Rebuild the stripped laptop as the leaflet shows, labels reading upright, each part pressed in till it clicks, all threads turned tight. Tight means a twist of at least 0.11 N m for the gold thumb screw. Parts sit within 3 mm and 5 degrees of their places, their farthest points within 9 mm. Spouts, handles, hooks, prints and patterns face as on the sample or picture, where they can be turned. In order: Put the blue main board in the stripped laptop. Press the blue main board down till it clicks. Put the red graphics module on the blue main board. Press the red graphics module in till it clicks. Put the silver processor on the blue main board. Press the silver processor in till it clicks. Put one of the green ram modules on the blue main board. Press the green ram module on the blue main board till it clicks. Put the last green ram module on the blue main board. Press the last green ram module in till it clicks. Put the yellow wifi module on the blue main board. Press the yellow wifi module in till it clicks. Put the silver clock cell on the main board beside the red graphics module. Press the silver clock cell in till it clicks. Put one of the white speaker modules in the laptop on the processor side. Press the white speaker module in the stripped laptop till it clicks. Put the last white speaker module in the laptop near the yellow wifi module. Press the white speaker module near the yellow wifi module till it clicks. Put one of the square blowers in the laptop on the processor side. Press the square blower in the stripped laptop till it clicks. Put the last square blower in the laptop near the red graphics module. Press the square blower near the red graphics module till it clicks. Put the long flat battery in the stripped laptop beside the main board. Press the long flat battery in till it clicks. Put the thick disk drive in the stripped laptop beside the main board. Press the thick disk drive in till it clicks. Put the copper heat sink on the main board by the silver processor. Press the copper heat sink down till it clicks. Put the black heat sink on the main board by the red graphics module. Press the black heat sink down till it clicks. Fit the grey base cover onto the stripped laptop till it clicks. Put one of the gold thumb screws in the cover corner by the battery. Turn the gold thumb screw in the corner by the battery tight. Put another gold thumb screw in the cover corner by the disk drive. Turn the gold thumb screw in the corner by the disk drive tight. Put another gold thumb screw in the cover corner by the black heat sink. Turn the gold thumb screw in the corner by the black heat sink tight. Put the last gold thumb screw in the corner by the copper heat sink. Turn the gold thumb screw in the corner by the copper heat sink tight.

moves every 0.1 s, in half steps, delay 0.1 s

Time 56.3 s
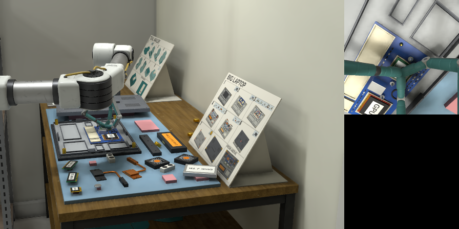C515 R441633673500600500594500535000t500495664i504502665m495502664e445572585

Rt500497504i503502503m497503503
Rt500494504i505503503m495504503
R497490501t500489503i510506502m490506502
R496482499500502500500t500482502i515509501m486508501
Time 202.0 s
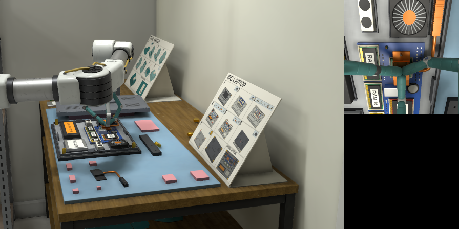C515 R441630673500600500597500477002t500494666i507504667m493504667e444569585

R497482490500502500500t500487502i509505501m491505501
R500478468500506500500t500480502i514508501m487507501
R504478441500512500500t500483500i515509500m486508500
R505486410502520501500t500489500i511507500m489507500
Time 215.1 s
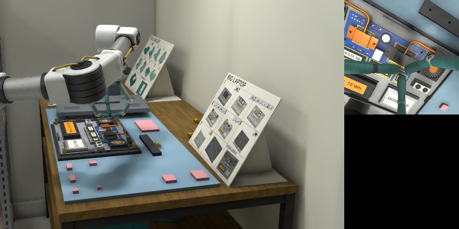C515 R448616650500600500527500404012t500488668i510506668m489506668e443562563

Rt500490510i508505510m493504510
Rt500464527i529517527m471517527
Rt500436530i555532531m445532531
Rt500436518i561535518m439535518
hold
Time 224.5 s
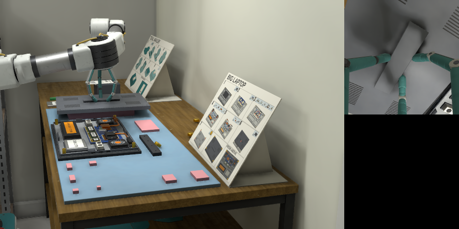C515 R427617744500600499523499403046t500470699i525515699m476516699e440556658

R501478421500524500500
R502488408500536500500
R500494401500548500500
R501496399499554502500
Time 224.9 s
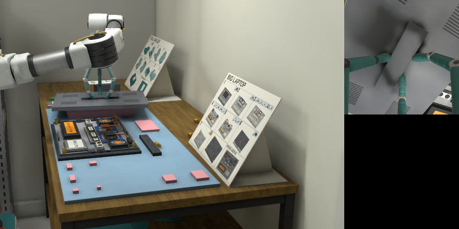C515 R427612731501600500510500401046t500470699i525514699m476515699e441553645

R501496399499556502500i485485495m514484495
R503496400498556499500
R503496400498558499500
R500496401497558501500e474500395
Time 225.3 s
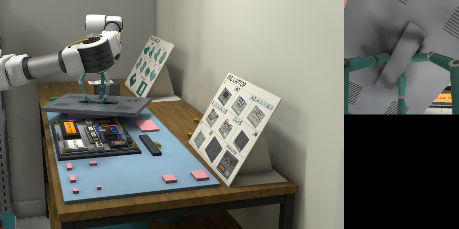C515 R428612713500600500476500403046t500469699i525514699m475514699e439554626

R500498401499556502500i487485495
R500498401499556502500
R501498399498556499500
R503496400498556499500
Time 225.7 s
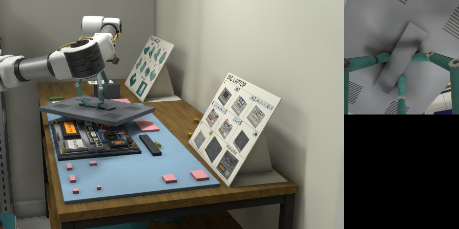C515 R428612694500600500443500418046t500469699i525514699m475514699e434554607

R503496400498556499500
R502496402500556500500
R501496404499556502500i487486495m513485495
R500498408497552501500e437516415
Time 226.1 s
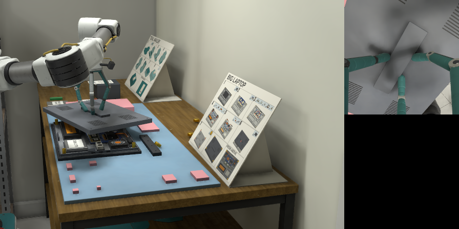C515 R429612676500600500418500443046t500469699i525513699m475514699e424557589

R499502420498542499500
R500506435498530499500i488485495
R499510459
R501512477
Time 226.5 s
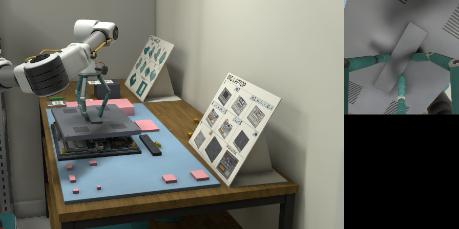C515 R429613660500600500405500468046t500469699i525513698m475514699e414560575

R498508493498502499500
hold
R497498501m512485495
hold
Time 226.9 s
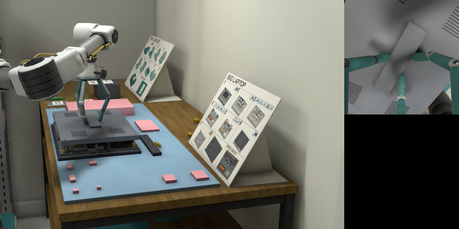C515 R429615657500600500404500471046t500468699i525513698m475514699e412561573

Ri489486496
R497498501
R495504502
R493512502503500499500
R494518500i489485496m511484496
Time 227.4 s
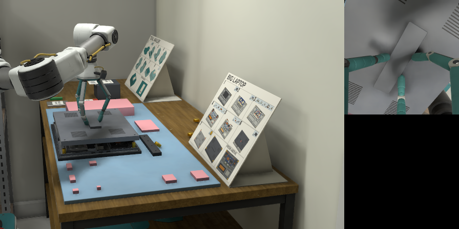C515 R429616657500600499404500471046t500468699i525513699m475514699e411562573

R494518500503502499500
R496516500
R497512501
R497508501
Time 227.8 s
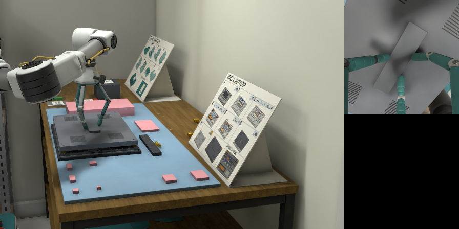C515 R429619657500600501404500472047t500468699i525513699m475513699e410563571

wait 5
R497496503
hold
hold
hold
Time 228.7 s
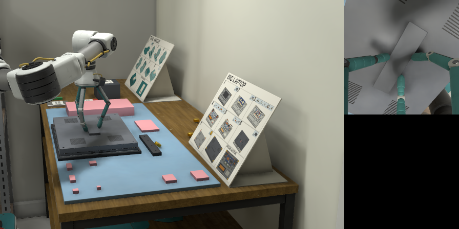C515 R429621657500600501404500472047t500468699i525513699m475513699e410564571

R499496504500498500500
R499498502
hold
R497500501
R497506501
R497514501
